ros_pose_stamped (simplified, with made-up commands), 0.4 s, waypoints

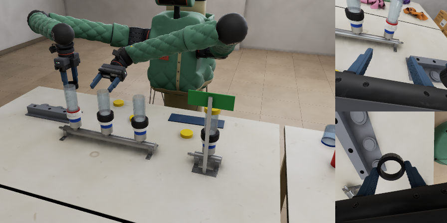R 697 -283 121, 0 0 -100, -100 2 0, 55. L 713 -122 128, 93 -8 -36, -8 -100 1, 75. Base. Camera 1671 494 612, -83 -28 -48, -33 95 1
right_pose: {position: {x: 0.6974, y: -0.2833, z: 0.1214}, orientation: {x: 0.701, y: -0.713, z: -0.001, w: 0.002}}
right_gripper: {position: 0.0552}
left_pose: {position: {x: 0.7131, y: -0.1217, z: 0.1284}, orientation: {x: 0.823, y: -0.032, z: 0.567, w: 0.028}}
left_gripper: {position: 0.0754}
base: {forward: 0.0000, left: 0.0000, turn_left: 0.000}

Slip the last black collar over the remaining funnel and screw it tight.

right_pose: {position: {x: 0.7800, y: -0.2221, z: 0.1925}, orientation: {x: 0.927, y: -0.376, z: 0.000, w: 0.001}}
right_gripper: {position: 0.0443}
left_pose: {position: {x: 0.8051, y: -0.1221, z: 0.1229}, orientation: {x: 0.823, y: -0.031, z: 0.566, w: 0.026}}
base: {forward: -0.0001, left: 0.0000, turn_left: 0.000}
